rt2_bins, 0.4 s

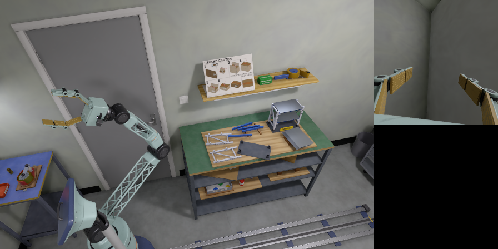R -106 -38 1083, 82 -7 57, -55 22 81, 150. Base. Camera -34 970 1678, -46 -57 -68, -73 68 -8

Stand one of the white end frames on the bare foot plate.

0 54 137 154 110 75 125 38 128 128 128
